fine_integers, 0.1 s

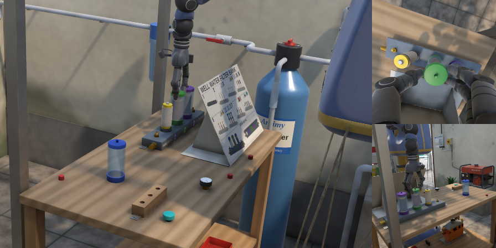R 800 -443 171, 0 0 -100, 23 -97 0, 54, tips 0 -35 176, 15 41 178, -15 40 178. Base. Camera -21 1427 798, 36 -87 -35, -91 -41 8
79988,-44306,17071,31161,3626,-15,5361,0,-3550,17634,1517,4077,17793,-1517,4046,17827,0,0,0

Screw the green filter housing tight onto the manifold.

79941,-44241,17046,31261,2744,-32,4949,0,-3101,17535,1517,3677,17743,-1517,3596,17777,3,-1,-1
